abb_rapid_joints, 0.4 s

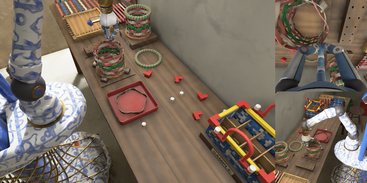R joints -29 23 -1 94 1 62 -32, 472 224 163, 0 0 -100, 50 86 0, 0, tips 0 -6 146, 5 2 146, -5 2 146. Torso joints 476. Base. Camera 195 -593 757, 29 56 -77, 88 -48 -1
MoveAbsJ [-29.3,23.3,-1.0,94.3,0.5,62.4,-31.7], vmax, fine, tool0;
g_MoveTo 0.0;
Set_thumb [0.0,-6.2,146.5];
Set_index [5.4,2.4,146.1];
Set_middle [-4.8,2.4,146.4];
Set_torso [476.2];
Set_base [0.0,0.0,0.0];

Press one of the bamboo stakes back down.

MoveAbsJ [-29.1,22.1,-1.0,93.8,0.5,64.4,-31.8], vmax, fine, tool0;
Set_thumb [0.0,-0.6,144.0];
Set_index [-2.3,-1.6,142.6];
Set_middle [3.2,-1.9,142.5];
Set_base [-0.2,0.0,0.0];
